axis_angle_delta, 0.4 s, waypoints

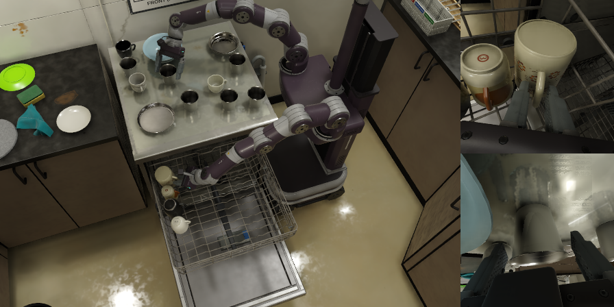R 630 -256 907, 42 46 -79, -74 67 -1, 94. L 708 84 574, 58 -47 -66, -54 -83 12, 26. Base. Camera 752 1006 2241, -16 -50 -85, -95 31 0

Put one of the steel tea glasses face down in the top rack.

right position: 0.0 0.0 -0.1; rotation: -0.95 -0.05 0.32 0.2; gripper: 6.3
left position: 0.0 0.0 -0.1; rotation: 0.43 0.90 0.03 0.1
base: 0.0 0.0 0.0
